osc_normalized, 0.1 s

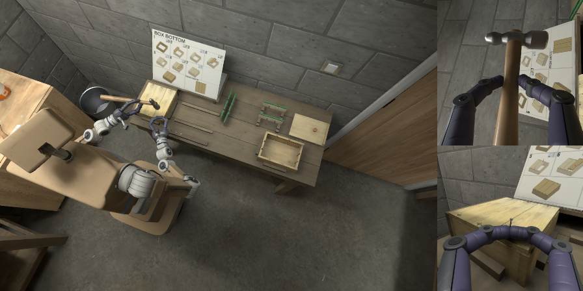R 426 -69 81, 82 57 0, 57 -82 0, 0, tips 0 -7 130, 0 5 131. L 405 -24 253, 77 -60 22, 14 -18 -97, 15, tips 0 18 145, 0 -14 146. Base. Camera -16 -629 1385, 29 12 -95, 35 -94 -1

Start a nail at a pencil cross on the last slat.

[0.000, 0.000, 0.000, 0.000, 0.000, 0.000, 1.00, 0.000, 0.000, 0.000, 0.000, 0.000, 0.000, 0.000, 0.000, 0.000, 0.000, 0.000, 0.000, 0.99, 0.000, 0.000, 0.000, 0.000, 0.000, 0.000, 0.000, 0.000, 0.000]
